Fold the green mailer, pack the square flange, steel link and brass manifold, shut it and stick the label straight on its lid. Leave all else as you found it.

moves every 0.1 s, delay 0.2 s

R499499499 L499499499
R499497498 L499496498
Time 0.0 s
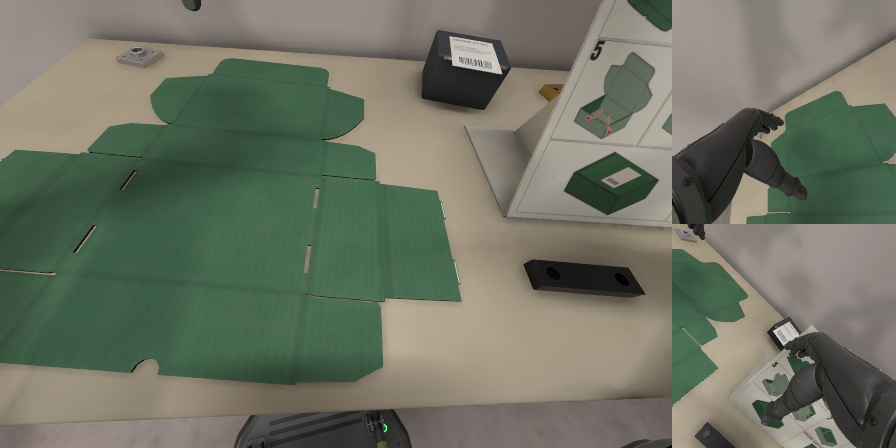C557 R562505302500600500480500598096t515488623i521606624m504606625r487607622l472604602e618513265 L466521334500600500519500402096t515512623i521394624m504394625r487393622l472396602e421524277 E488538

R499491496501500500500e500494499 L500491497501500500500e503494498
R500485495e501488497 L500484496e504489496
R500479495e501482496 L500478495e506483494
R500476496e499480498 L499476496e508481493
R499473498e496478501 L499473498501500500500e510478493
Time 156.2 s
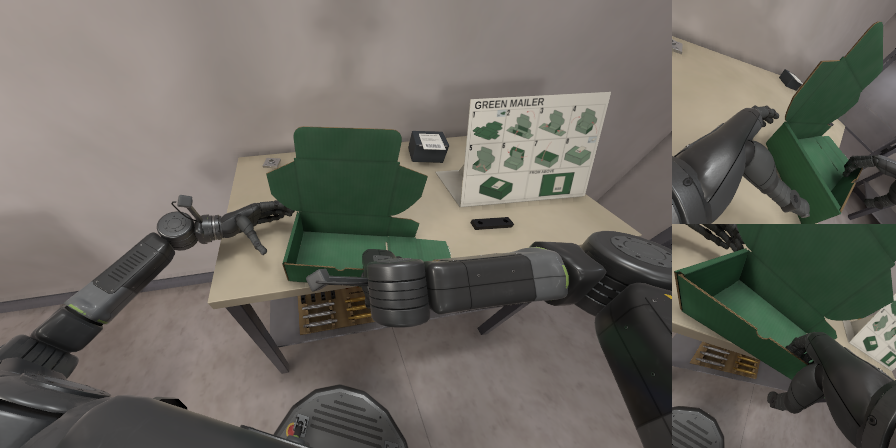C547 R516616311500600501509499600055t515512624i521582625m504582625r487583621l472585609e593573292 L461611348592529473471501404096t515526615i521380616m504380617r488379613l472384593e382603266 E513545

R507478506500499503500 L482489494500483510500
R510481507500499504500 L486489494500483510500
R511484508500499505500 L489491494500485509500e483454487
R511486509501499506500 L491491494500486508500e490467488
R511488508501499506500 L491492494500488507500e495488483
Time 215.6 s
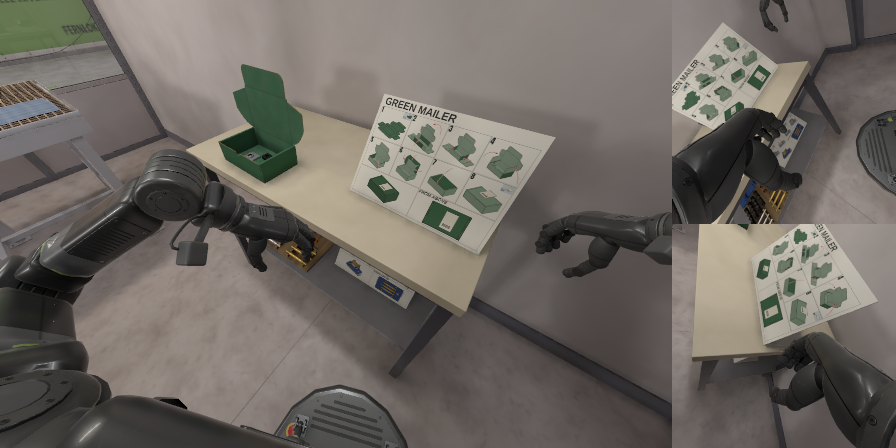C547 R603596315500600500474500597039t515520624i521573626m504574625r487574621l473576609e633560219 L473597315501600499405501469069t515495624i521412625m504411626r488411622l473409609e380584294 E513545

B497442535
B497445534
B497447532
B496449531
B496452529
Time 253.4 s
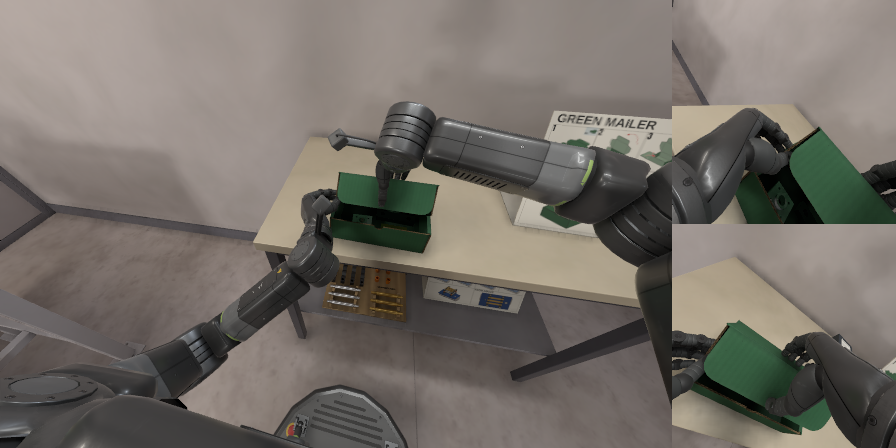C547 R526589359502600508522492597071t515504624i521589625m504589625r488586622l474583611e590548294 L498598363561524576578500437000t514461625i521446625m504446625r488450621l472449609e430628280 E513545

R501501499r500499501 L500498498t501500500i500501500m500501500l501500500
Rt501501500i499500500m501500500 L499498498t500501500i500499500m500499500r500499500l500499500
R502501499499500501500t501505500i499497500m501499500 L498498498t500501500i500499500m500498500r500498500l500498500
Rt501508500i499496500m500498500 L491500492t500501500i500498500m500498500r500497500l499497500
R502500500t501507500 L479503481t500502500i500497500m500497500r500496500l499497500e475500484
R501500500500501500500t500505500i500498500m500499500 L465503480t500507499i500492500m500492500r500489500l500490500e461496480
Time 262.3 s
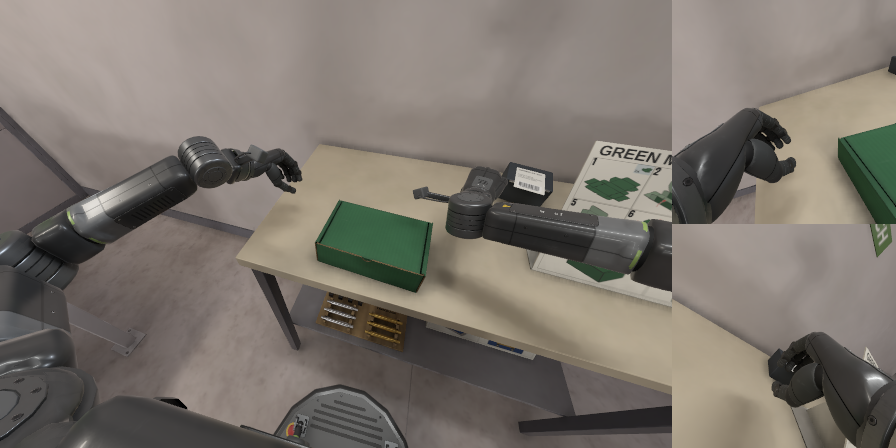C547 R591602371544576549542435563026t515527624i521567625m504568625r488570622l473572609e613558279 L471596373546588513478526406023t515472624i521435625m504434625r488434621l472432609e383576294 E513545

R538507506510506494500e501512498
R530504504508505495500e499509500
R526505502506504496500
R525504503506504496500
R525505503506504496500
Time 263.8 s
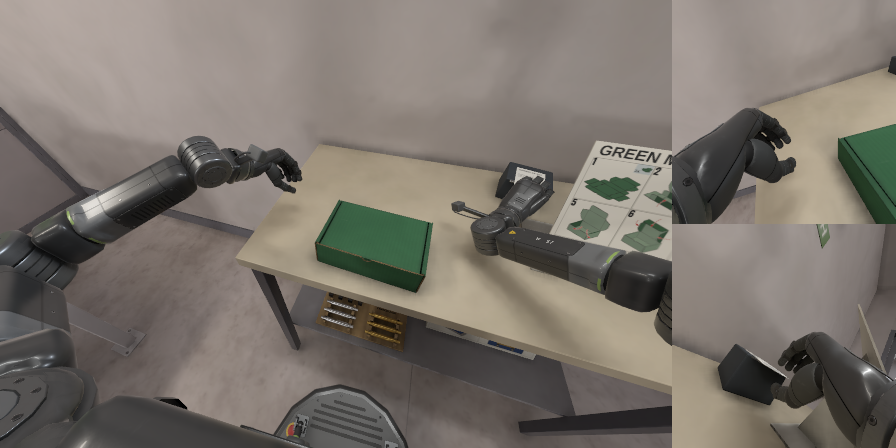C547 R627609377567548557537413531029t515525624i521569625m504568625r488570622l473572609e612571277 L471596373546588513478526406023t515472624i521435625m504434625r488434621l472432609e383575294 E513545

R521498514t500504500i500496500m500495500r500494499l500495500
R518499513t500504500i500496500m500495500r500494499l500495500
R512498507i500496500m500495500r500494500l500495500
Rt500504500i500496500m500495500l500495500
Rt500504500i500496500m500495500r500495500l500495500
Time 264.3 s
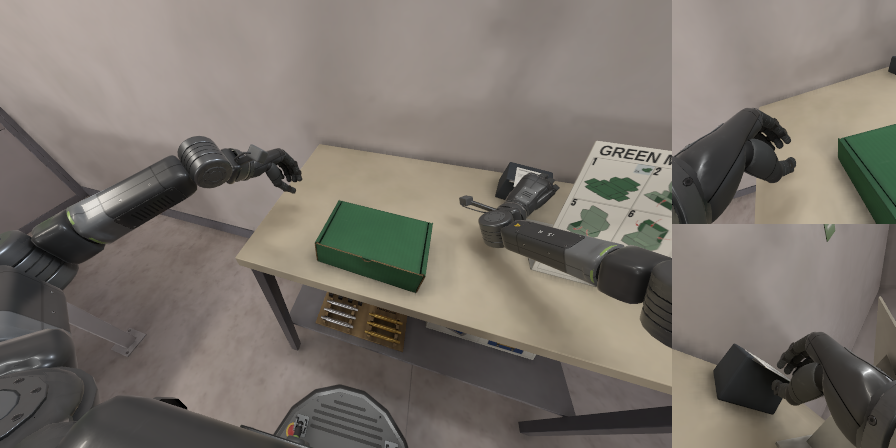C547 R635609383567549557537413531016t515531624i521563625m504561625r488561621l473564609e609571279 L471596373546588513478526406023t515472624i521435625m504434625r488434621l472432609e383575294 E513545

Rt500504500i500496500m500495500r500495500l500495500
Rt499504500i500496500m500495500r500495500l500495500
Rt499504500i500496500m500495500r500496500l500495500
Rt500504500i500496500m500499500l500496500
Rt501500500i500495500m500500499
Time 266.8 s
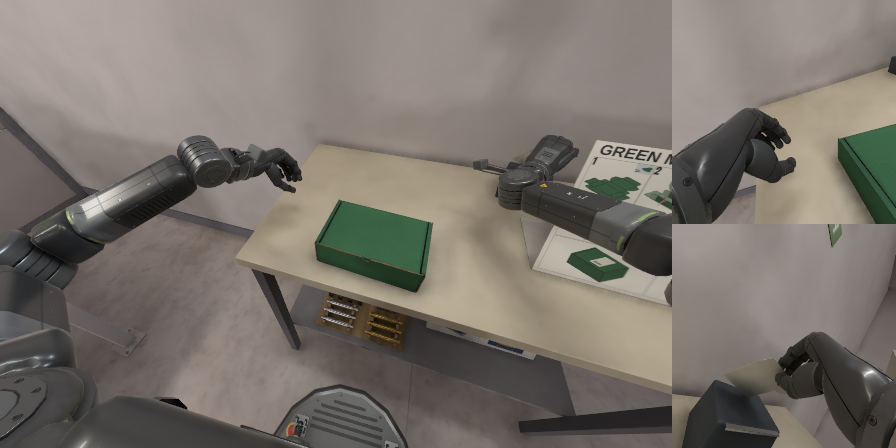C547 R637587391566551555539414534000t515542623i522553625m504552625r488547621l473550609e610561281 L471595373546588513478526406023t515472624i521435625m504434625r488434621l472432609e383575294 E513545

hold
hold
R486487502500499500500e497492502 L508498499499503502500t500499500i500501500m500501500r500503500l500504500
R471476503500498499500e495485505 L515497499498506504500t501495499i500503499
R459479497500496498500e498486503 L519496499497507505500t500498500i500502500m500502500r500501500l500502500
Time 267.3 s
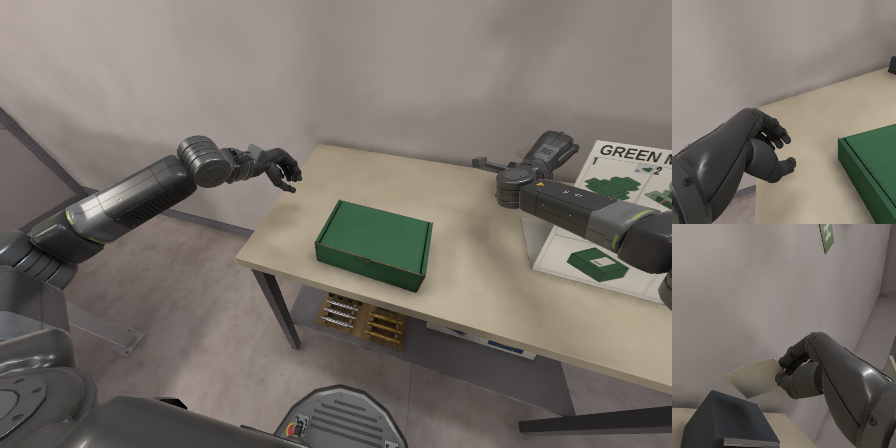C547 R636585392567548557537412531000t515542623i522553624m504552625r488546621l473550609e609561282 L471595373546588513477526406023t515472624i521435625m504434625r488434621l472432609e383575294 E513545

R456493488499494496500e504493497 L518496498497506505500t500498500m500501500r500501500l500501500
R454500483499493496500e506496494 L519496498497506506500t501493498i500504499m500502499
R455501481500493496500e504497496 L519496498497507506500t500501500i500501500m500501500
R455501481500493495500e501498499 L519496498497507505500t500496499i500503499m500502499
R454502481499493495500e499499501 L519497499497507505500t499503502i500499501m500501501
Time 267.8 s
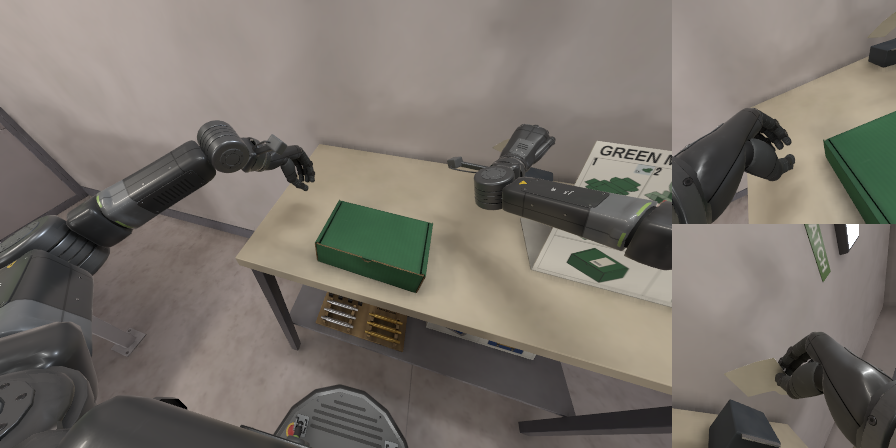C547 R614579388564545562529411535000t515542623i522553624m504552625r488546621l473550609e610556281 L480595372539592503464518408013t516466623i521439625m504437625r488437621l472436609e390576302 E513545

R453502481499493496500e498500502 L519497499497507505500t500499500i500501500m500501500
R454502482500493496500e496500504 L519496499497507505500t501492498i500504499m500502499
R454502482500492495500e493500506 L518496499498506505500t500501500i500499500m500501500
R454501482499492495500e492500507 L518496498498506505500m500500501
R453501481499493496500m501493496e489500509 L519496498497507506500m500499501
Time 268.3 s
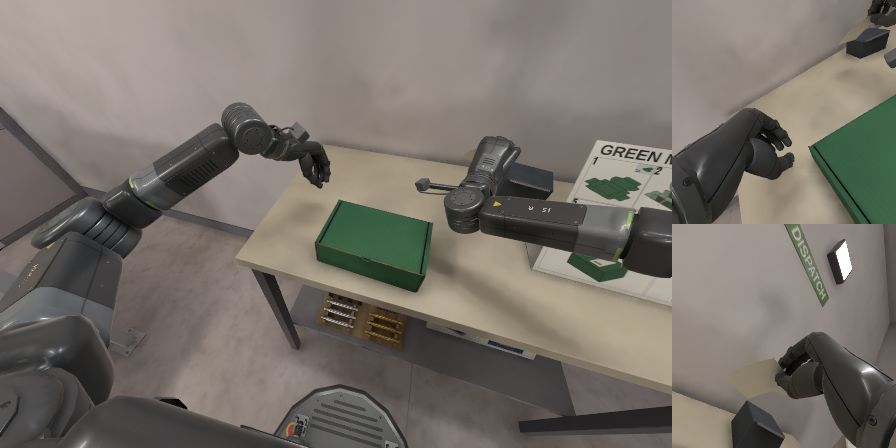C547 R590580379559541570517409538000t515542623i522553624m504552625r488546621l473550609e609555282 L490593372530595493452509413008t516463623i521441624m504439624r488438621l472436609e400574311 E513545

R453502481500493496500e488501510 L519497498497507506500
R454501482500493496500e486501511 L519496499497507505500
R454503482499492495500e484502512 L519498498497507505500
R454502482499493495500e483502512 L519496498497506505500
R454501481500493496500e480501513 L519496498498506505500
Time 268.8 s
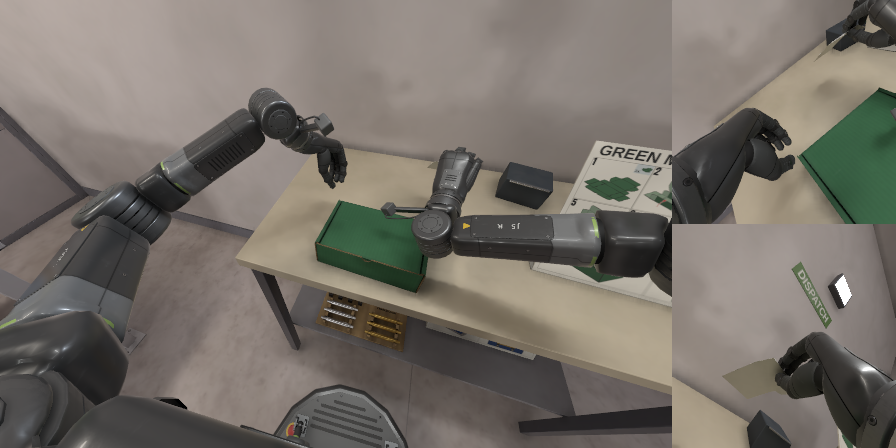C547 R565581370552537577505409541000t516542623i522553624m505552625r488546621l473550609e604555286 L499592371519597485441499419015t515468624i521438625m504438625r488438621l472436609e411571318 E513545

R453501481500493496500e477502514 L519497499498507505500
R457502483499493496500e477502513 L517497498497507505500
R473501489500495497500 L511497499
R491499495500498499500 L505498499
hold
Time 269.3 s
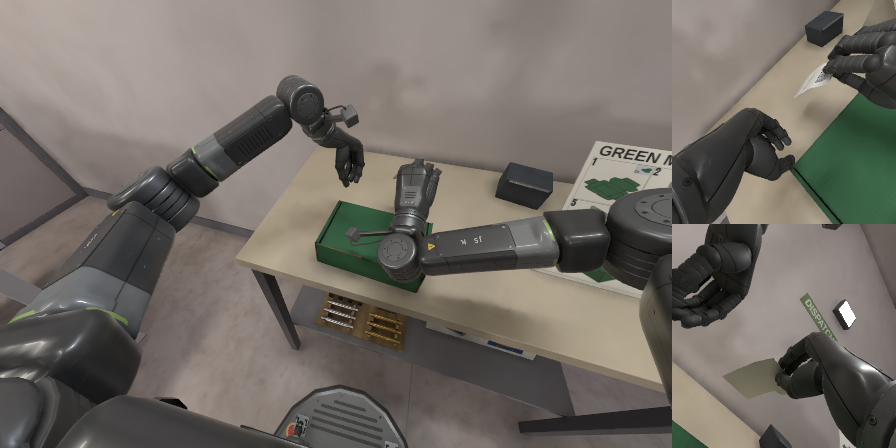C547 R542583362545534583492409542000t516542623i522553624m505552625r488546621l473550609e593556293 L508592371509597478432490427015t515468624i521438625m504438625r488438621l472436609e424568323 E513545

hold
Rt501514495
R500499499
hold
L500499500
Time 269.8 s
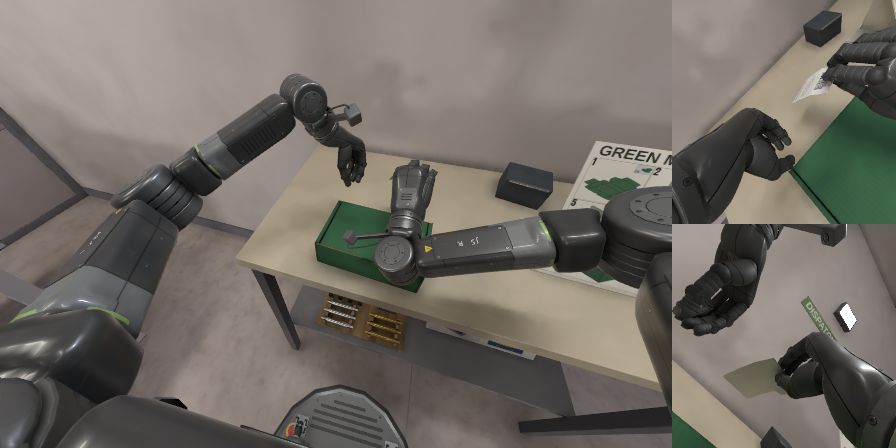C547 R541583361544534583492409542000t516542623i522553624m505552625r488546621l473550609e592556293 L508591371508597478432490427015t515468624i521438625m504438625r488438621l472436609e425567324 E513545

R500499499
L500499499
hold
hold
B498503498
B493511491
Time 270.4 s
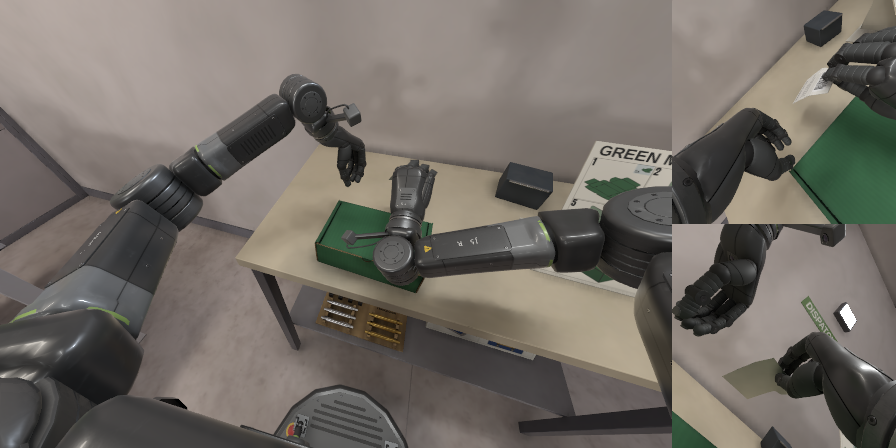C547 R541583361544534583492409542000t516542623i522553624m505552625r488546621l473550609e592556294 L508592371509597478432490427015t515468624i521438625m504438625r488438621l472436609e425567324 E513545

B486523481
B480535471
B474544465
B471549461
R499499500 B470552458
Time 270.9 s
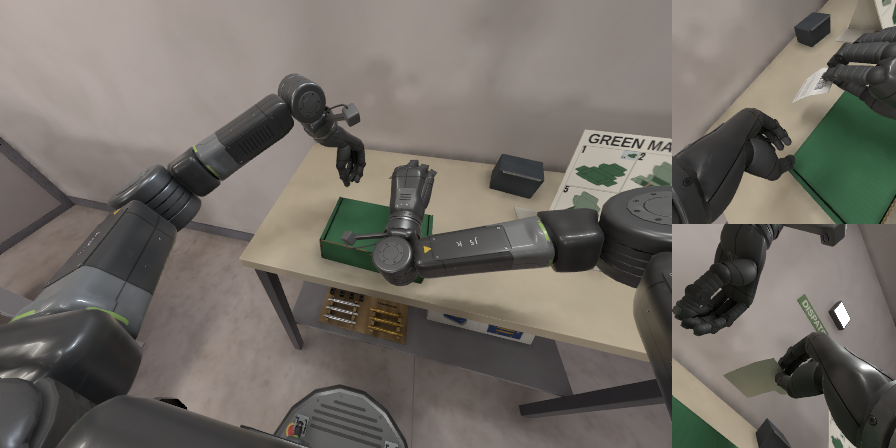C547 R540583361544534583492409542000t516542623i522553624m505552625r488546621l473550609e592556295 L507591371508597478432489427015t515468624i521438625m504438625r488438621l472436609e424567323 E513545

B470552457
B473547461
B477540467
B482530475
B488520484
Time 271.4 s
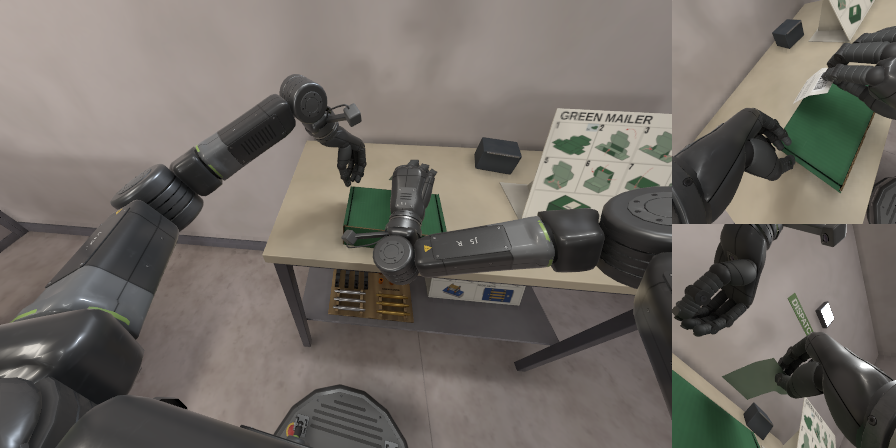C547 R541582362544534583491409541000t516542623i522553624m505552625r488546621l473550609e594556296 L508591371509597478432490427015t515468624i521438625m504438625r488438621l472436609e427567324 E513545

B495508493
hold
hold
hold
hold
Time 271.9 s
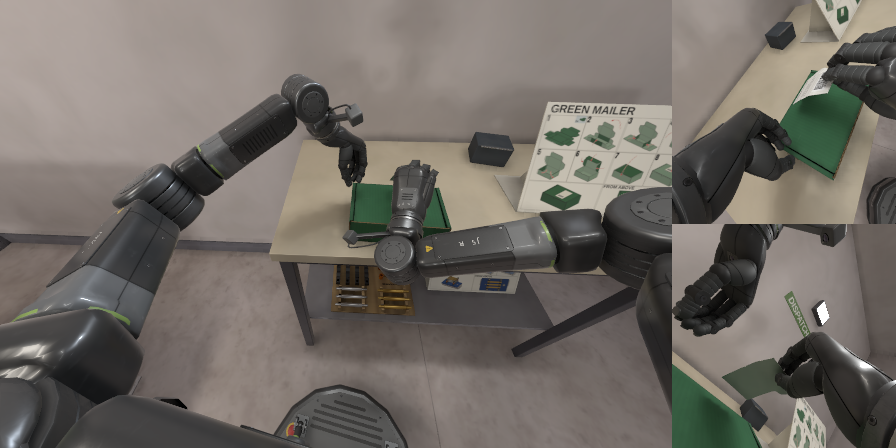C547 R542583361544534583492409542000t516542623i522553624m505552625r488546621l473550609e592556293 L509592371508597478432490427015t515468624i521438625m504438625r488438621l472436609e426567324 E513545

hold
hold
hold
hold
hold
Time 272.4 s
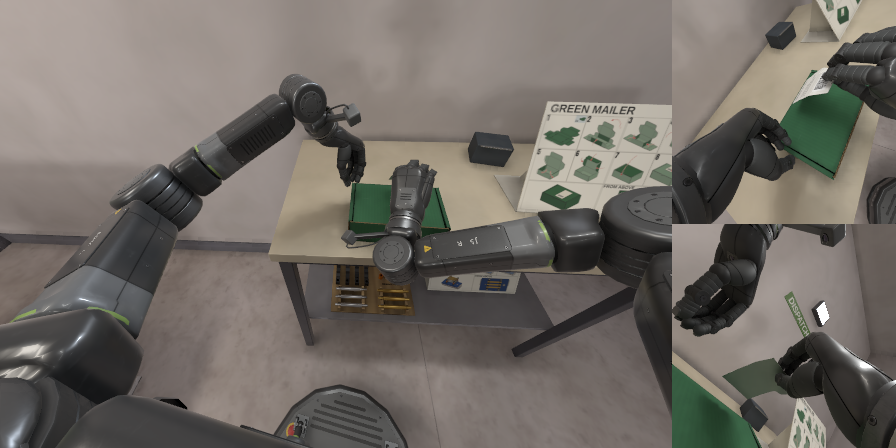C547 R541583361544534583492409542000t516542623i522553624m505552625r488546621l473550609e592556294 L508592371509597478432490427015t515468624i521438625m504438625r488438621l472436609e425567324 E513545

hold
R502506499
R504513500
R505517500500500501500
R505516500
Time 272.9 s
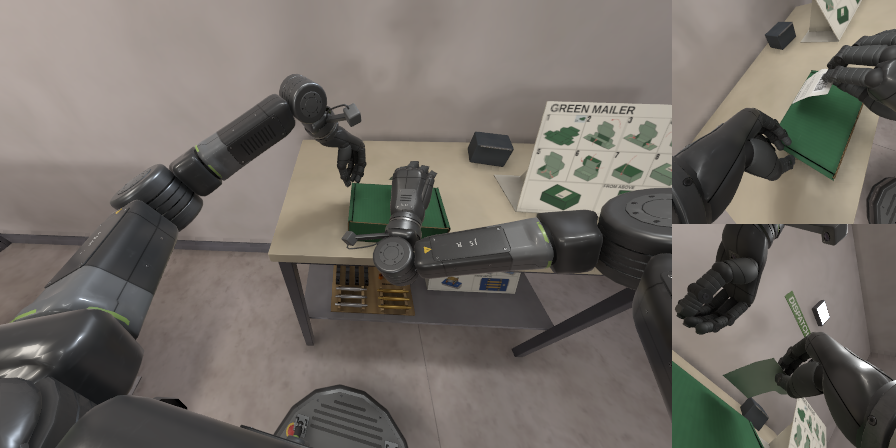C547 R541585361544534583492409542000t516542623i522553624m505552625r488546621l473550609e592557294 L508592371509597478432490427015t515468624i521438625m504438625r488438621l472436609e425567324 E513545

R503515498
R501514496
R499513493e502519497
R499512491e505524494
R500512491i498489495m500492495e505525493
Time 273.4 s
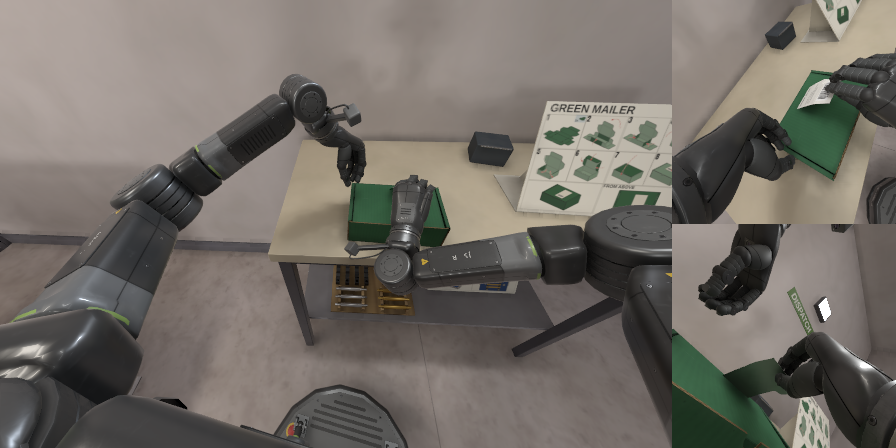C547 R543593361544534583492409542000t516542623i522553624m505552625r488546621l473550609e592563293 L508592371509597478432490427015t515468624i521438625m504438625r488438621l472436609e425567324 E513545

R500512492e503524493
R500513492e503525492
R500513493e503524491
R500514494e502524491
R500513495e501522491
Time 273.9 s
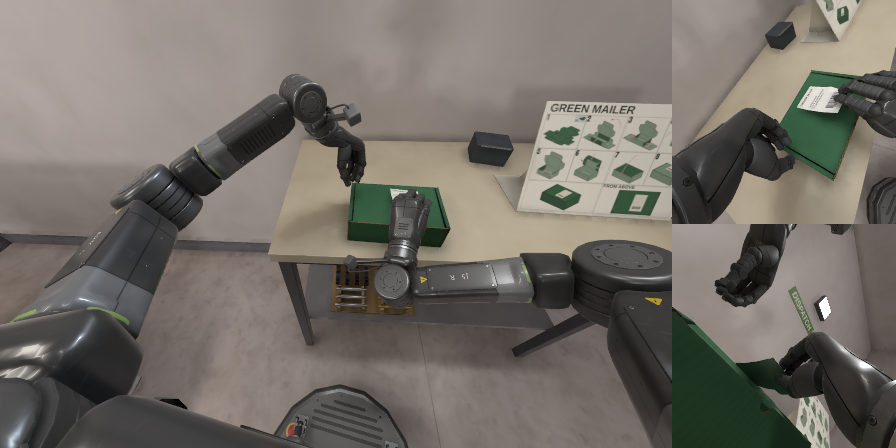C547 R542600357544535583493409542000t515542623i520553624m504551625r488546621l473550609e594575290 L508592371509597478432490427015t515468624i521438625m504438625r488438621l472436609e425567324 E513545

R500508497e501514494
R500502498
hold
hold
R501499499500499500500 L519503500
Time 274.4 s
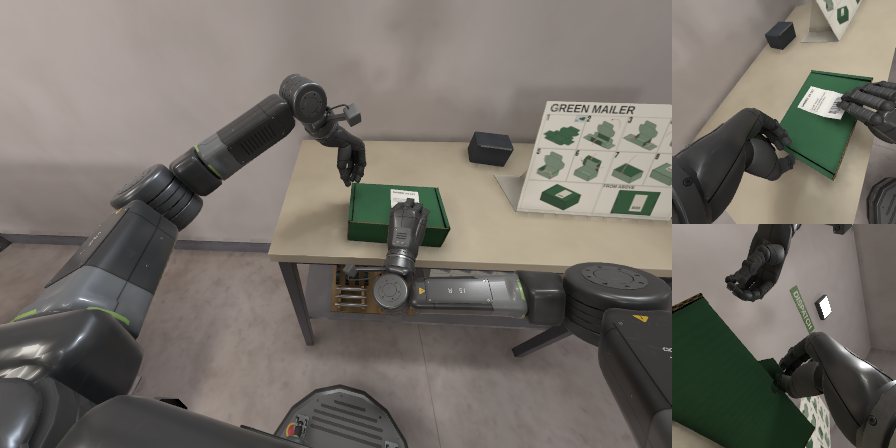C547 R542605356544534583493409542000t515542623i520553624m504551625r488546621l473550609e595583286 L508592371509597478432490427015t515468624i521438625m504438625r488438621l472436609e425567324 E513545

R502499499500498500500 L538507502
R503499498500497501500m500494497r501499499 L548510503
R504499498500497501500 L548509503
R504499499500497500500 L547509502
R504499499500497500500 L544508502
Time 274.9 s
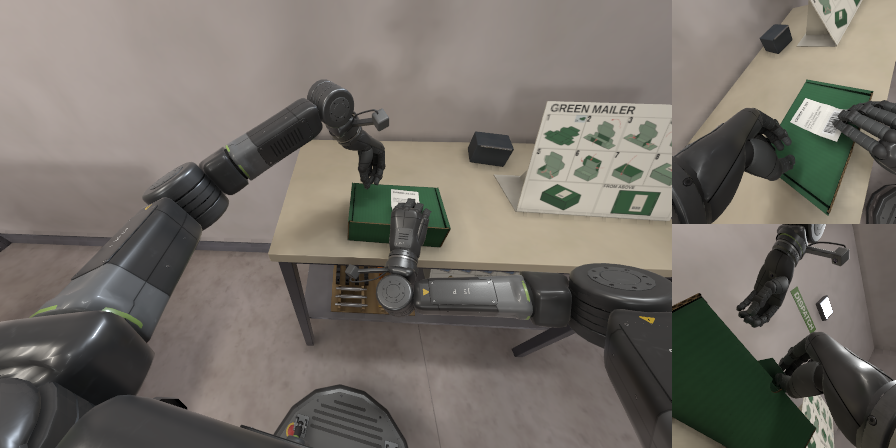C547 R542605356541535584492409541000t515542623i520553624m504551624r488546620l473550609e596583286 L523595373508597478432489427015t515468624i521438625m504438625r488438621l472436609e436568326 E513545

L528505501
hold
hold
hold
hold
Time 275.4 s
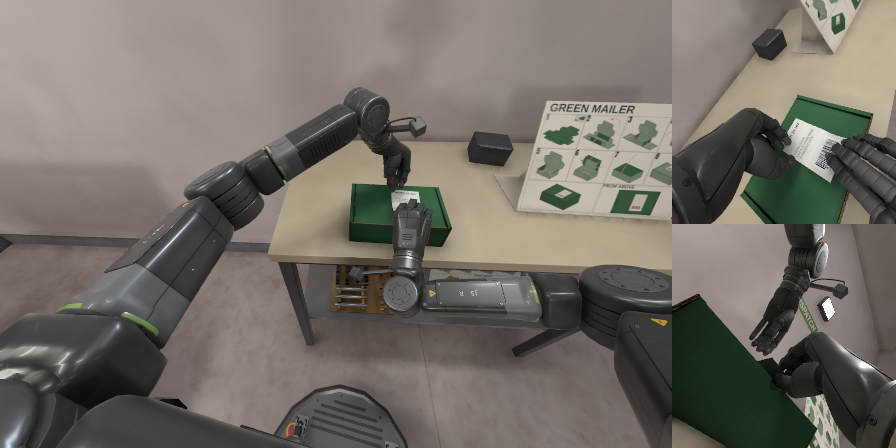C547 R543605356538535586491409541000t515542623i520553624m503551624r488546620l473550609e598582284 L537598374508597478432489427015t515468624i521438625m504438625r488438621l472436609e452567326 E513545

L500499499
R500498499t500513495 L499499499
R500493501499500500500 L490498500
R501487503498500500500m501495498r500501500 L480497500
R501484504497500500500 L474497500e477500501
